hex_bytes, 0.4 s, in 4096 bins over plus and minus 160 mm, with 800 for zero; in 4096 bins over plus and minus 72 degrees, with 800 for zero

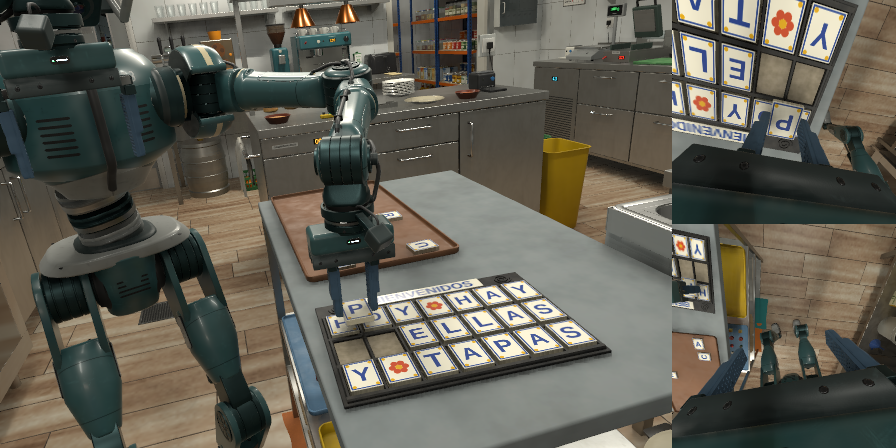R -306 102 560, 0 100 0, -83 0 -56, 110. L -6 353 602, -1 100 1, -98 0 -20, 39. Base. Camera 404, -3 36 93, 100 9 0

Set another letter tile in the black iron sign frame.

8008008008008008000009E98FD85C7FB802808FFF800800800
